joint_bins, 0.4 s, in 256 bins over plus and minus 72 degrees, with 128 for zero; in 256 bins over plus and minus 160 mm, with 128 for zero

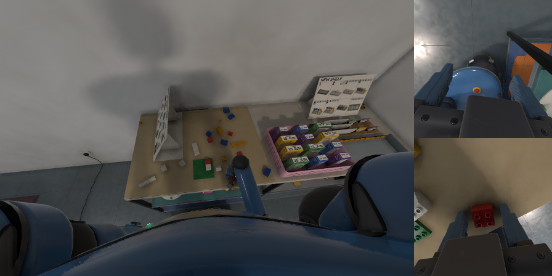R joints -7 -17 117 0 -100 30, 328 -187 869, 0 0 -100, -40 -92 0, 54. L joints 80 0 47 0 -47 0, 121 452 601, 0 0 -100, 98 -18 0, 94. Torso joints 768. Base. Camera 99 -8 1681, 54 -6 -84, -11 -99 0

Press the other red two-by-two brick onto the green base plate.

128 128 128 128 128 128 61 128 128 128 128 128 128 255 128 128 128 128
